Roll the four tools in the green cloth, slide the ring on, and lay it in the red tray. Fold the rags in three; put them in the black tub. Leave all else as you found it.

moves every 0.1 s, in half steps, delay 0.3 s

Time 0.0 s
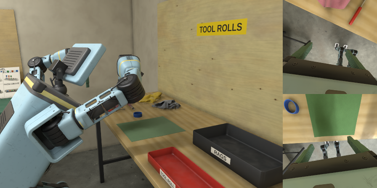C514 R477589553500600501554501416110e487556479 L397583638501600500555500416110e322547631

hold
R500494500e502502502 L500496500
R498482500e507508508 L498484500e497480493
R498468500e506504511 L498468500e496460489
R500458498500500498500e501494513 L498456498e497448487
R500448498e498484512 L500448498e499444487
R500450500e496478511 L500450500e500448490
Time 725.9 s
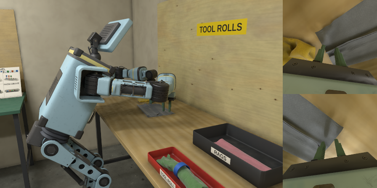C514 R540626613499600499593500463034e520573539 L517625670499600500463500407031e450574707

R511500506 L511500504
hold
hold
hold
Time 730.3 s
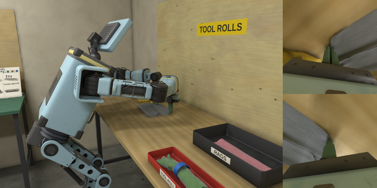C514 R545631617501600500593499463000e519576544 L525630672501600501459502409002e454576703

R498508500
L500510502
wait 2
R500496500
R500490500498500502516
R502488500498500500500
R502488498498500498531
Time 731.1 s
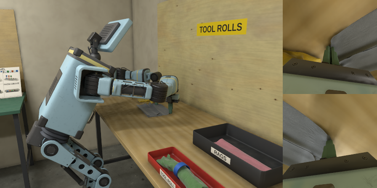C514 R545631617501600500593499463000e519576544 L525630672501600501459502409002e454576703

R505488497
R504490499
hold
R502500500
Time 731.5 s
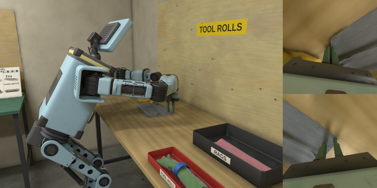C514 R545628617501600499593498463033e520575544 L525630672501600501459502409002e454576703

hold
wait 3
R500508502
R499516504
R499520506
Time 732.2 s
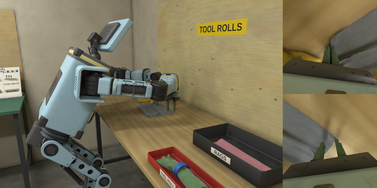C514 R545627617501600499593498463033e520574544 L525630672501600501459502409002e454576703

R501518506
hold
hold
R500502500
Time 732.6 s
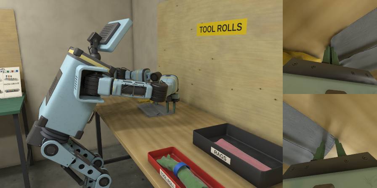C514 R545631618501600499593498463033e519576545 L525630672501600501459502409002e454576703

hold
hold
hold
hold
R502504502
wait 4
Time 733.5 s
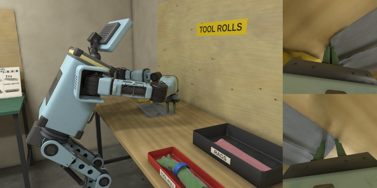C514 R545631618501600499593498463033e519576546 L525630672501600501459502409002e454576703

R500506500
R500508500
hold
hold
hold
R500510500
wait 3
R500508500500500502500
hold
R500510500
hold
hold
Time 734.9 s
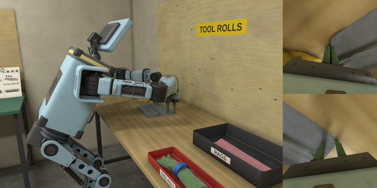C514 R545631618500600499593499463033e519576546 L525630672501600501459502409002e454576703

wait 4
R500508500500498500495
R500510500
hold
hold
R502510500500500500496
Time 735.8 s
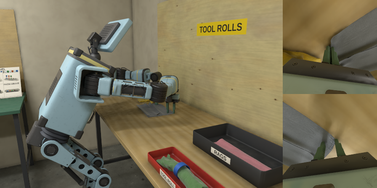C514 R545631618501600499593499464028e519576545 L524630672501600501459502409002e454576703

hold
hold
hold
R500510500500500502497
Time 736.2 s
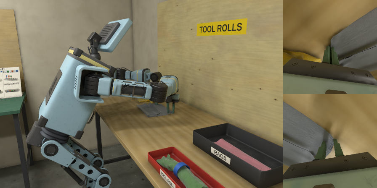C514 R545631618501600500593499464025e519576545 L524630672501600501459502409002e454576703

hold
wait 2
R500508500498500500495
hold
R500510500
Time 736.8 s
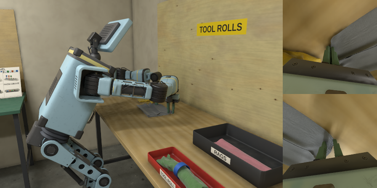C514 R545631618500600500593500464022e519576546 L525630672501600501459502409002e454576703

hold
R500510500500500500497
hold
hold
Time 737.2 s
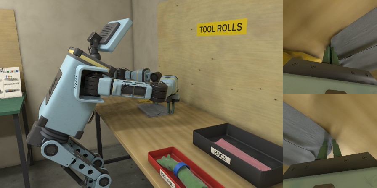C514 R545631618501600499593499464018e519576546 L524630672501600501459502409002e454576703

hold
R500510500500500502495
hold
hold
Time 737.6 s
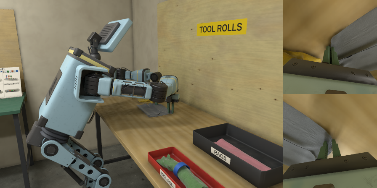C514 R545631618501600499593499463015e519576546 L525630672501600501459502409002e454576703

hold
R498510500500500500497
R498510500500500500506
hold
R500510498
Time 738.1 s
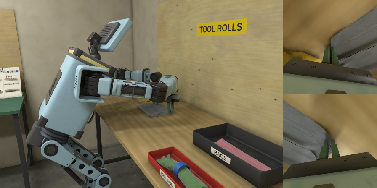C514 R545631618500600500593499463006e519577546 L525630672501600501459502409002e454576703

R500510498498500502495
hold
R500510498500500500500
hold
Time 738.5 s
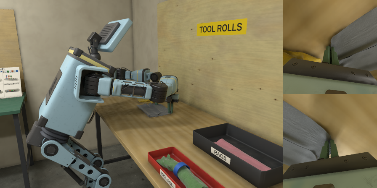C514 R545631618500600499593500463000e519576546 L525630672501600501459502409002e454576703

hold
hold
hold
hold
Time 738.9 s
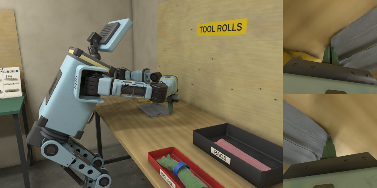C514 R545631618501600500593499463000e519577545 L525630672501600501459502409002e454576703

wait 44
R500510500
hold
hold
hold
hold
hold
R500496500
R498490500500500502520
R500488500
R500490500500500500538
R500490500
R498492500
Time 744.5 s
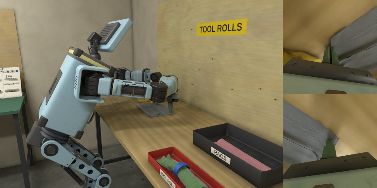C514 R544630618500600499593500463011e519576545 L525630672501600501459502409002e454576703

hold
hold
hold
R507508506
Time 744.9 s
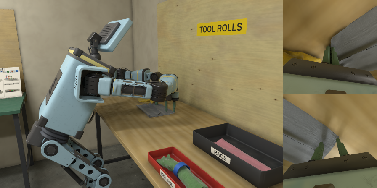C514 R544628618500600500593500463042e519575545 L525630672501600501459502409002e454576703

R512514511
R508516510
R503512505
R500508500
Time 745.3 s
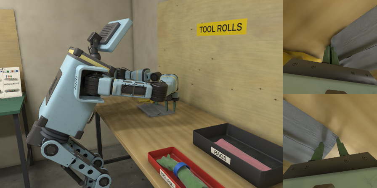C514 R545629619500600500593500463042e519576547 L525630672501600501459502409002e454576703

R500506500
hold
hold
hold
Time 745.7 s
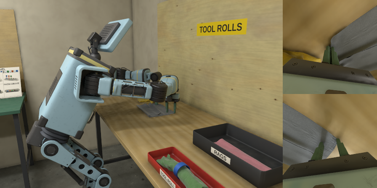C514 R545631620500600500593500463042e519577547 L525630672501600501459502409002e454576703

R502504500
R502506500
R500508500
R500510500
hold
hold
R500510500500500502494
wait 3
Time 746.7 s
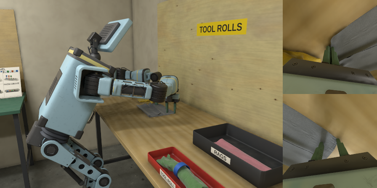C514 R545631620500600500593500463041e519577547 L524630672501600501459502409002e454576703

R500510500500500500497
R500510500500500500497
hold
hold
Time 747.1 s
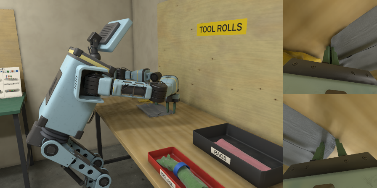C514 R546631620500600500593500463033e519577547 L525630672501600501459502409002e454576703

R500510500500500502495
hold
hold
hold
R498510500500500500496
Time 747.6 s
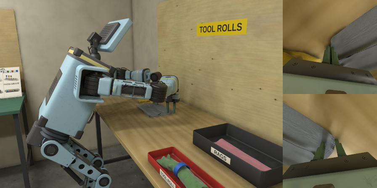C514 R546631620500600500593500463029e519577547 L525630672501600501459502409002e454576703

hold
hold
hold
R498510500500500502496
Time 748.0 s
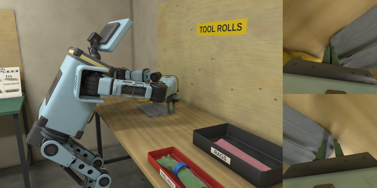C514 R545631620501600500593499463025e519577547 L525630672501600501459502409002e454576703

hold
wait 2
R500510500498500502495
hold
hold
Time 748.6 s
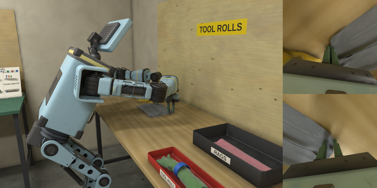C514 R545631620500600500593500463022e519577547 L525630672501600501459502409002e454576703

hold
R498510500500500500497
R498510500500500500497
hold
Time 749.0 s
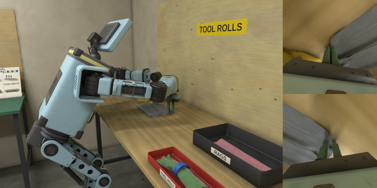C514 R545631620500600499593500463017e519577548 L525630672501600501459502409002e454576703

hold
R498510500500500502495
hold
hold
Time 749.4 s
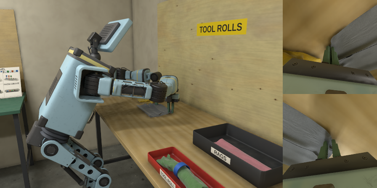C514 R545631620501600499593499463014e519577548 L525630672501600501459502409002e454576703

hold
R500510500500500502495
R498510500500500502495
hold
hold
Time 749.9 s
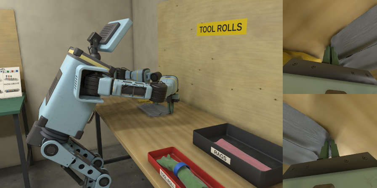C514 R545631620500600500593500463002e519577548 L525630672501600501459502409002e454576703

R500510498
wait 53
R500504500500498500500 L500504500500498502500
R498498502 L500496500499496504500
R500488502500498500500 L502488500497496504500
R500480502500498500500 L504482501
R498480500 L508480502
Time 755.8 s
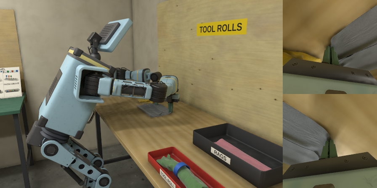C514 R545631620500600500593500464002e519577547 L524630672500600501459501409002e454576702

R498484500500502500500 L512482502500502500500
R498484498500506500500 L516486501500506500500
R496484497500508500500 L518486502500508500500
R497486495500510500500 L518486502500508500500
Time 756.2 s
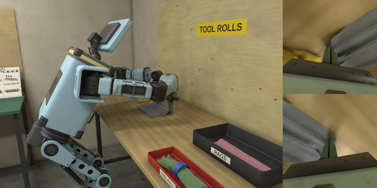C514 R544627620500600500593500464002e519575547 L526626672499600500460499408002e455574701

R496490497500510500500 L518488502500510500500
R496494497500510500500 L514494501500510500500
R498496498500508500500 L510496502500508500500
R500498500500506500500 L506498501500506500500
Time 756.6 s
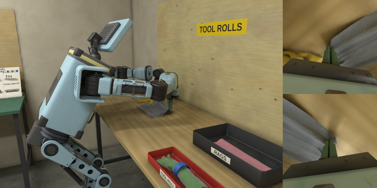C514 R544624620500600500591500458002e519574546 L529623673499600500455499411002e458572698

hold
R498500500
hold
hold
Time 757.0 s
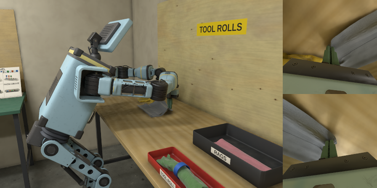C514 R543623619500600500589500454002e519574546 L531622673499600500450499413002e459571697

hold
R500498502506490501500 L496496499495508497500
R498492502512480502500 L492492498489514496500
R496488501516474503500 L488486498485520493500
